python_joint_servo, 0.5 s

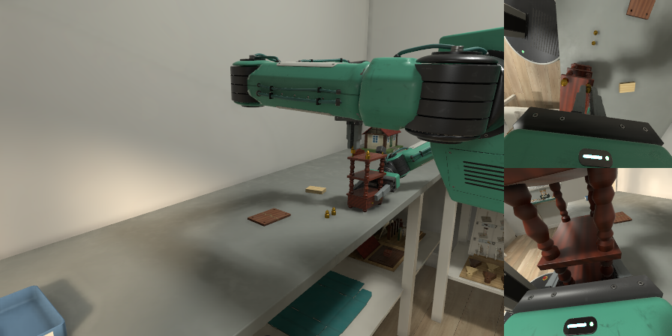R joints 73 51 -108 105 -12 38 -113, 467 -73 43, -17 95 -26, 98 17 0, 72. L joints 95 16 -87 105 96 -93 9, 484 -27 203, 0 0 -100, 99 17 0, 10. Torso joints 554. Base. Camera -189 743 371, 83 -50 -23, -52 -85 -3
right.servo_j([1.269, 0.888, -1.878, 1.838, -0.208, 0.660, -1.979])
right.gripper.move(0.072)
left.servo_j([1.664, 0.284, -1.519, 1.840, 1.677, -1.624, 0.163])
left.gripper.move(0.010)
torso.move(0.554)
base.move(0.000, 0.000, 0.000)

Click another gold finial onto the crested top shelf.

right.servo_j([1.253, 0.886, -1.871, 1.828, -0.200, 0.667, -1.992])
right.gripper.move(0.062)
left.servo_j([1.652, 0.285, -1.527, 1.841, 1.663, -1.616, 0.161])
left.gripper.move(0.000)
